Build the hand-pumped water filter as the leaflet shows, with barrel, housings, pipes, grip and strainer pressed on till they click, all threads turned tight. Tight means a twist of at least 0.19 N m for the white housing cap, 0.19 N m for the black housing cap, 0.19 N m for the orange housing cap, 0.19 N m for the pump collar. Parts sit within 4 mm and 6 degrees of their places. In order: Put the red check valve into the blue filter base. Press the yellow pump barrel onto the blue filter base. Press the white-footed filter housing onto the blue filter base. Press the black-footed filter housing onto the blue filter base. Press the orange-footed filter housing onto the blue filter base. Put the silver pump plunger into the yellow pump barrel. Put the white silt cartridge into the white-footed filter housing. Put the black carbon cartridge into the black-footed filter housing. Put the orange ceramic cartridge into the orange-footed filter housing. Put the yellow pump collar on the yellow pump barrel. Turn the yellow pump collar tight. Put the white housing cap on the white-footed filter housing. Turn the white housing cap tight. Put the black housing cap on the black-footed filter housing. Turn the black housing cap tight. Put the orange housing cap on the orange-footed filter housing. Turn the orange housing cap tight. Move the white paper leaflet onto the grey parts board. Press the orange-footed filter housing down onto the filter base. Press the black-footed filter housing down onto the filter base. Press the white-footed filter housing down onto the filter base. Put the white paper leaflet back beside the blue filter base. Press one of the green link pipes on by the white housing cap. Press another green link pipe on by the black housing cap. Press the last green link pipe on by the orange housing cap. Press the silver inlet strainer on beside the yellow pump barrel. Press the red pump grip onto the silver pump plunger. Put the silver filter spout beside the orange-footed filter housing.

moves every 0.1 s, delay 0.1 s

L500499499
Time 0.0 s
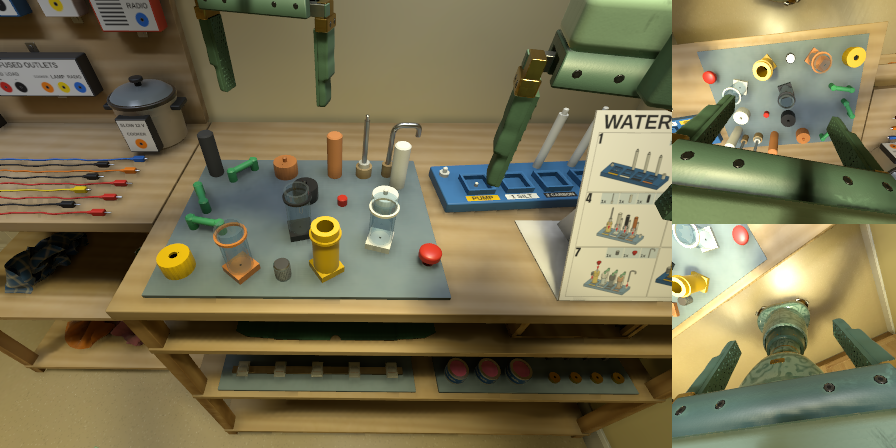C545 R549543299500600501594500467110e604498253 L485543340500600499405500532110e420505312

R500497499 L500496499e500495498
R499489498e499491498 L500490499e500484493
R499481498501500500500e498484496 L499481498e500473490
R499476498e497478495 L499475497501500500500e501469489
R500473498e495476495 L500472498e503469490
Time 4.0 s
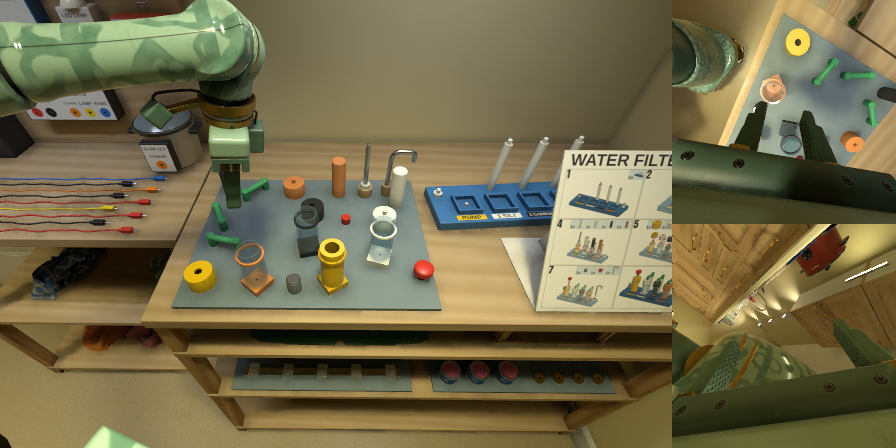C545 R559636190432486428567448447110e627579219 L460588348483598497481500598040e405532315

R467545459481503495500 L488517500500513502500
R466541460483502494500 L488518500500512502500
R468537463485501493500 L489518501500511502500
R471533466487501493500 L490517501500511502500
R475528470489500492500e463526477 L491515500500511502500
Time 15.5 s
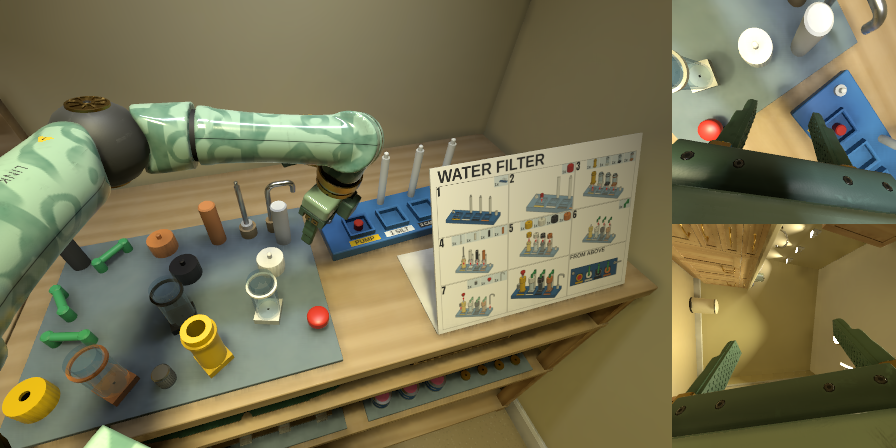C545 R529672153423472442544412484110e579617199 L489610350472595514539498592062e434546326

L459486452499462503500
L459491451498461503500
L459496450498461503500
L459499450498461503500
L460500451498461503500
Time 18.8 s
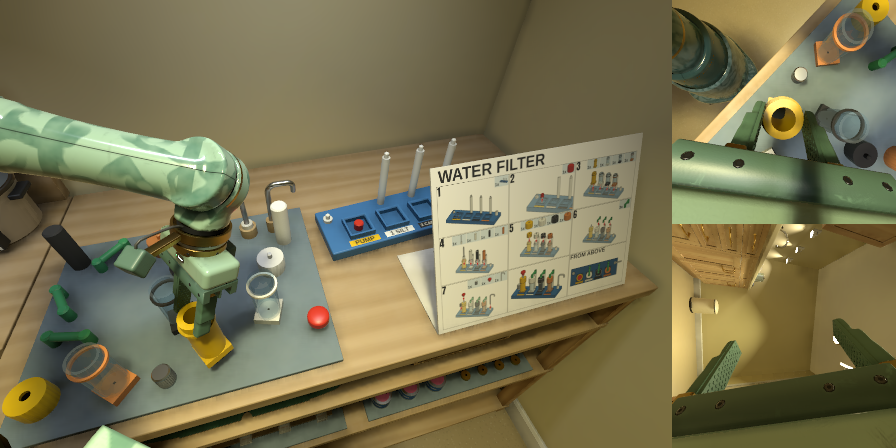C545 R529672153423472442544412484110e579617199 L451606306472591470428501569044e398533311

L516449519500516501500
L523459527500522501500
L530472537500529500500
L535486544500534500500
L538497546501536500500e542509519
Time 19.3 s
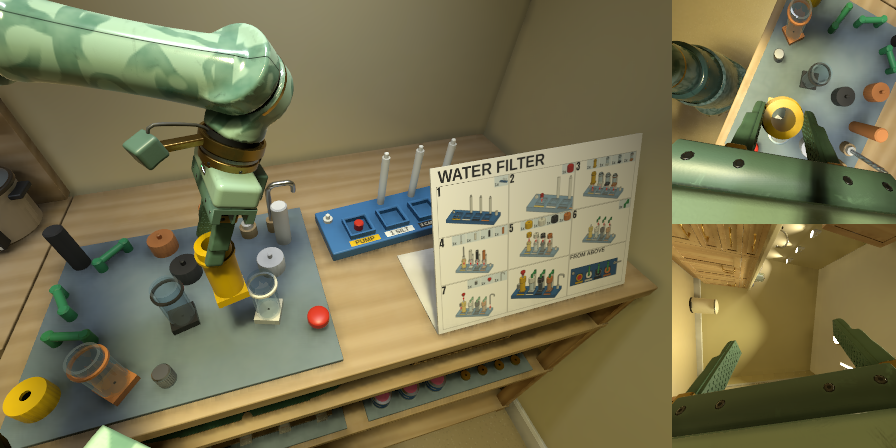C545 R529672153423472442544412484110e579617199 L462582320463591482459501591044e413518316

L539502547501538500500e539519518
L539506547501538500500e536525516
L539512547501537500500e534534513
L539517546501536500500e531544511
L538519545501536500500e529548507
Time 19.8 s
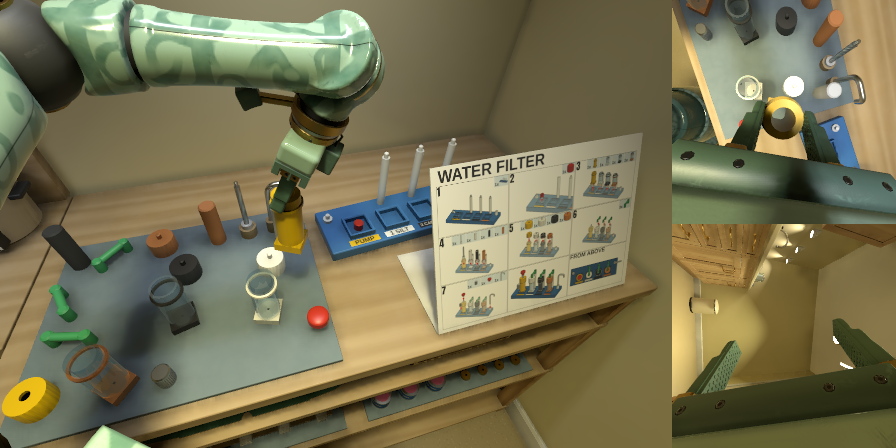C545 R529672153423472442544412484110e579617199 L484584346460591510528501596044e434529325

L539520545501536500500
L539520544501535499500
L536521541501534500500
L530517534501529500500
L524513527501523500500
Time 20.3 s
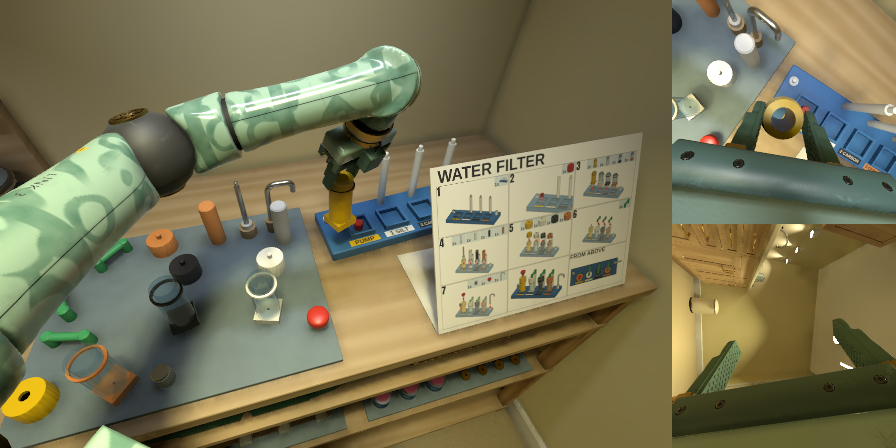C545 R529671153423472442544412484110e579617199 L506595370476592532581501558044e452554326

L518509520502517500500
L513507515502512500500
L507503508501507499500
hold
hold
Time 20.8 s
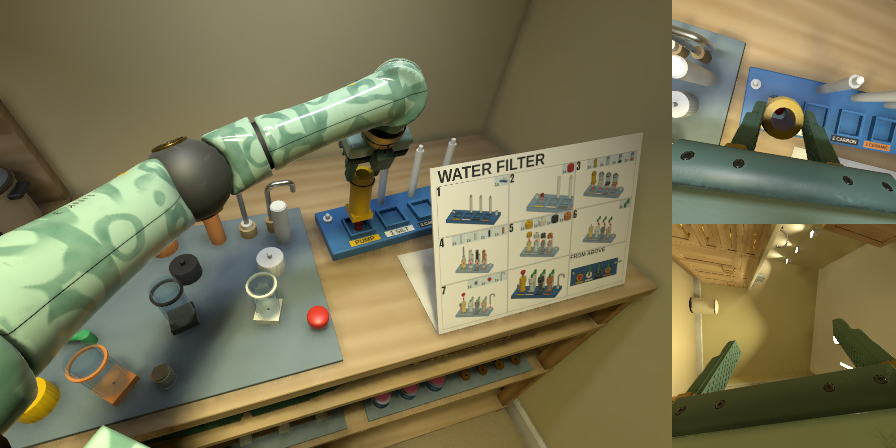C545 R529671153423472442544412485110e579617199 L515599379487591538595500532044e459559324

L499500500
L500501500
L499508500
L499514500499499499500
L499514500
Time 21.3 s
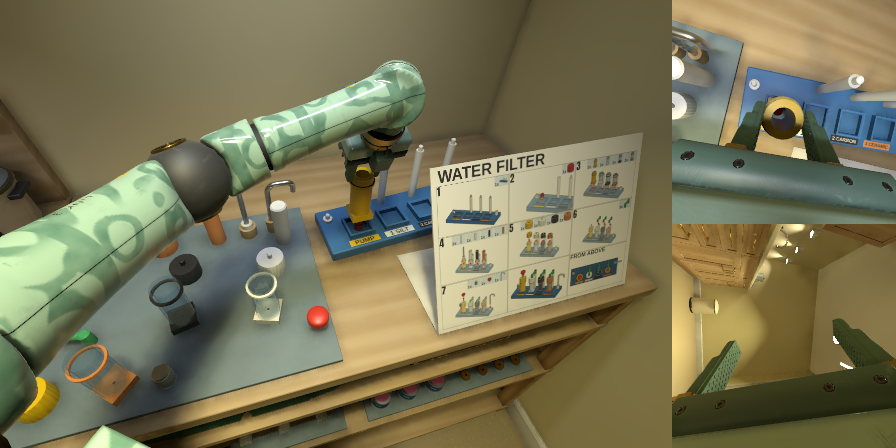C545 R529671153423472442544412484110e579617199 L515601380487591538595500532044e459560323

L500509500
L500507499
L500506499
L500507500
L500509500
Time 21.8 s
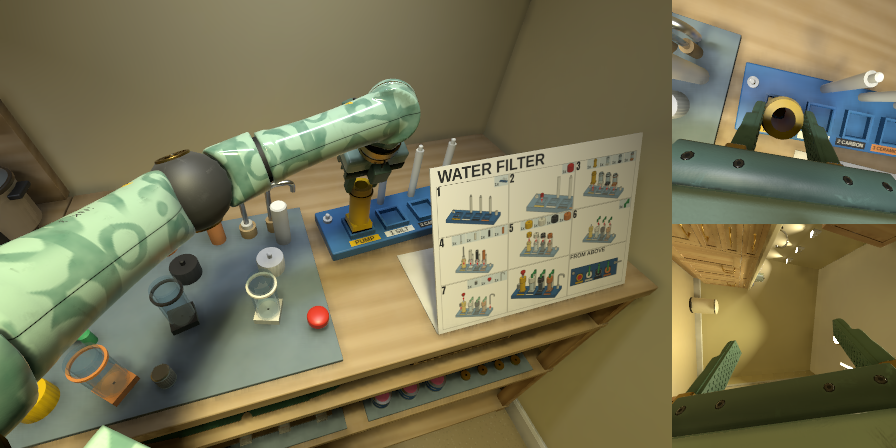C545 R529671153423472442544412484110e579617199 L515608380487592538594500533044e459563323

L500510499
L500513500
L500515500
L499518500
L499518500
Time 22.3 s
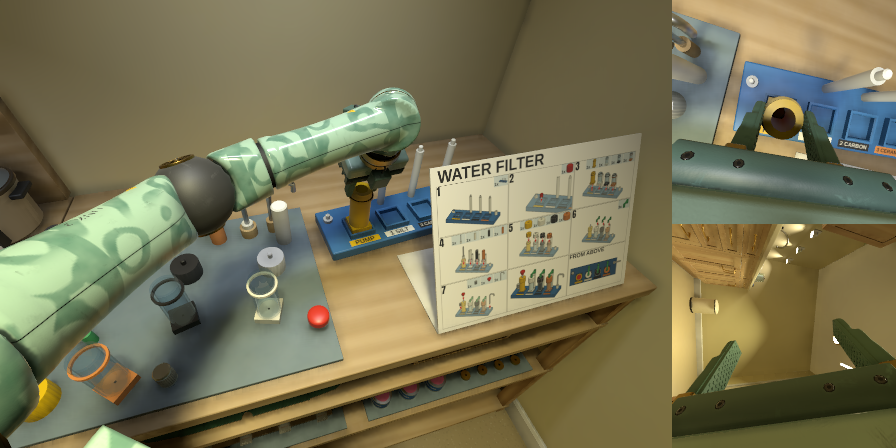C545 R529672153423472442544412484110e579617200 L515610380487591539595500533044e460564323

hold
hold
hold
L499507500499500500500
L499502500500500500510
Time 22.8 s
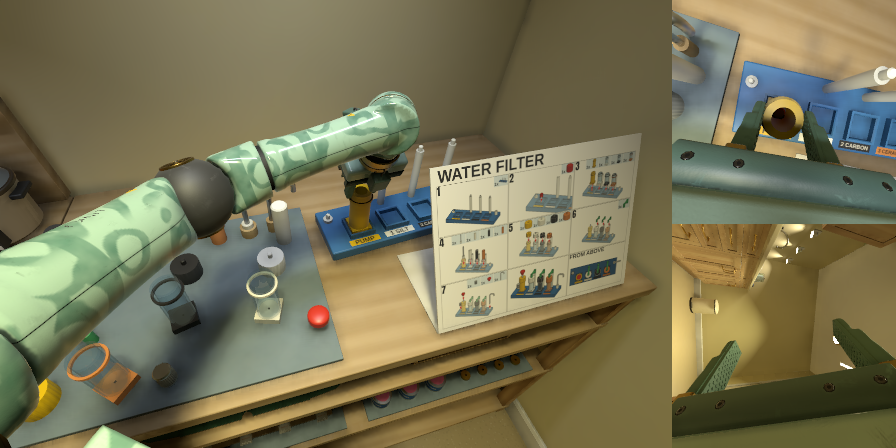C545 R529672153423472442544412484110e579617200 L515611380487591539595499533044e460565323

L499501500
L500499500
L500498499
L500497499
L500493500
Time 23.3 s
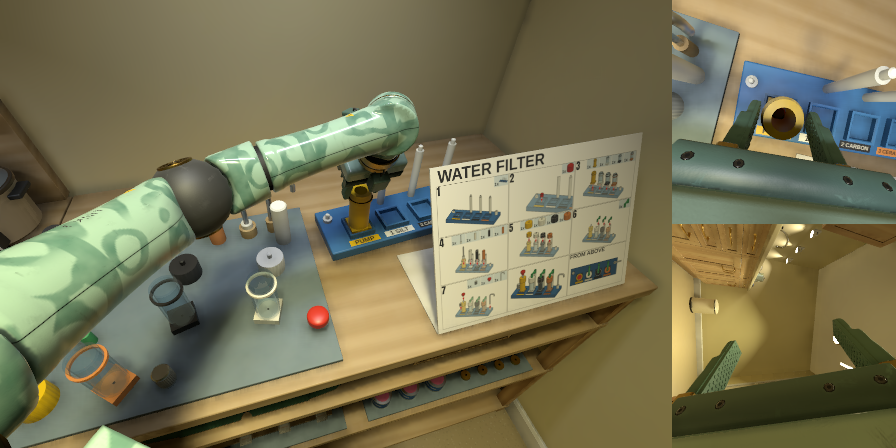C545 R529672153423472442544412484110e579617199 L515611380487591539595499533054e459565322

L499487499
L495477494500499500500
L488472487500498500500
L476481474500497500500e468495505
L465494461499496500508e454499503
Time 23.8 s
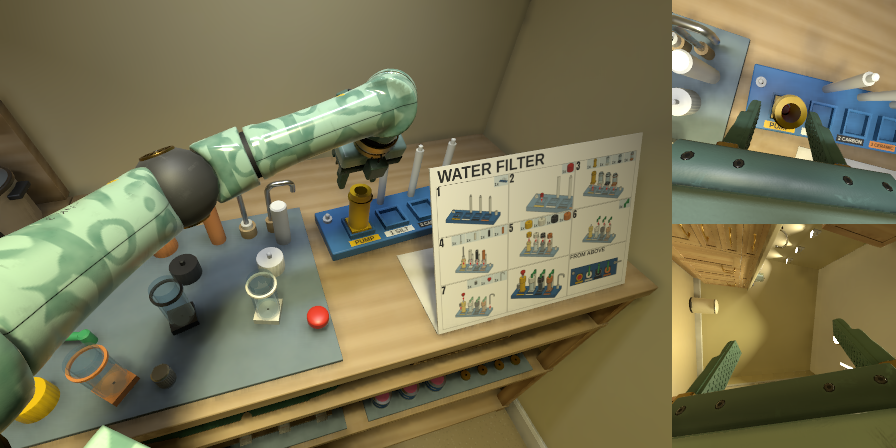C545 R529672153423472442544412484110e579617199 L511601375487591539594499534054e455562324

L460503455499496501500
L460506454499496501500
L460507454499495501500
L460507454499495501500
L460506454498496500500
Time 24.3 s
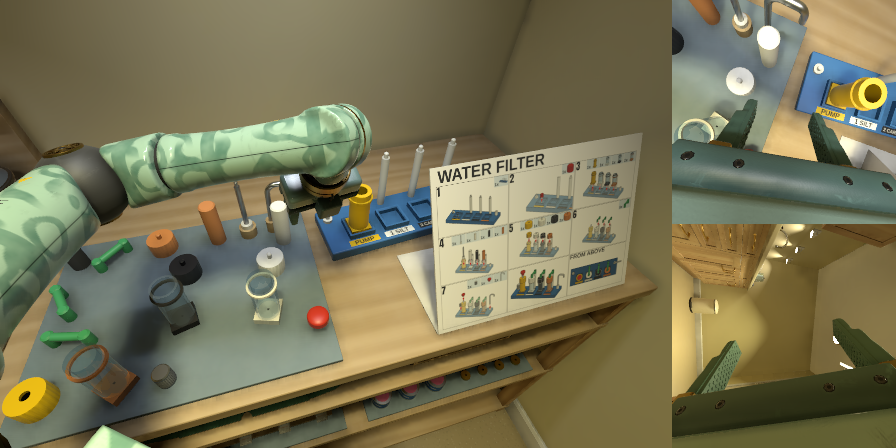C545 R529672153423472442544412484110e579617199 L490602351483591538591499541062e429561323

L462506456498496500500
L467507463499496501500
L474506471499497501500
L481507478499497501500
L487508485
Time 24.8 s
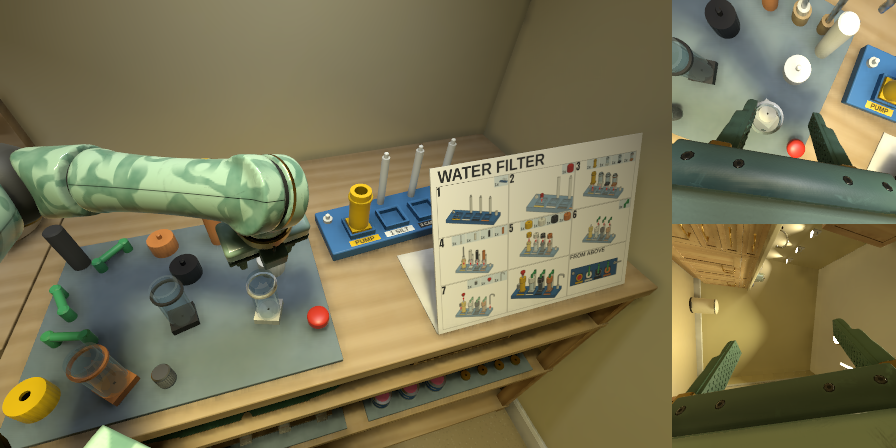C545 R529672153423472442544412484110e579617199 L472605331481591537589499546062e411557318

L494505492499499500500e495505496
L498502497
hold
hold
L501509500499501500500
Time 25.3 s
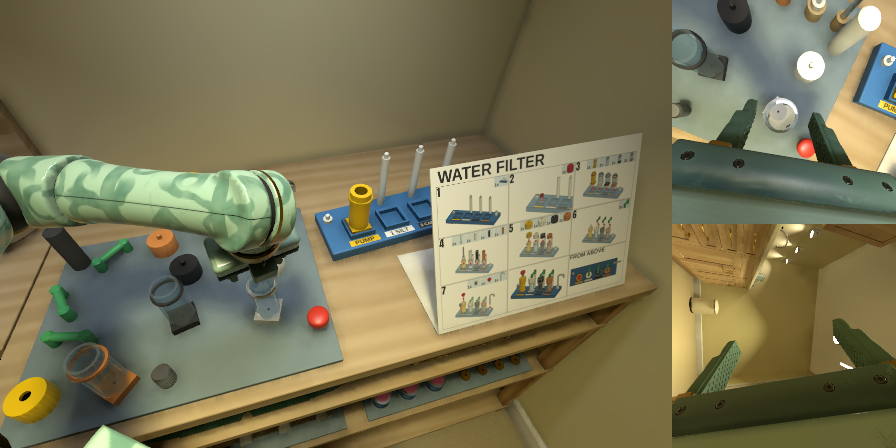C545 R529672153423472442544412484110e578617199 L470607329481591536588500548062e408558316

L502517499498501499500
L502517499
L501513500
L500510500
L500507499
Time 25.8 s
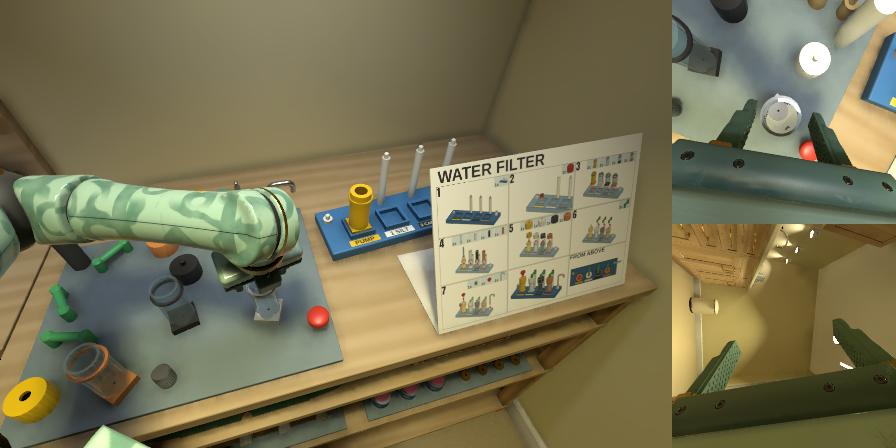C545 R529672153423472442544412484110e578617199 L471615328482592534588500547062e408563315

L500503499
hold
hold
L500500500500500500470
hold
hold
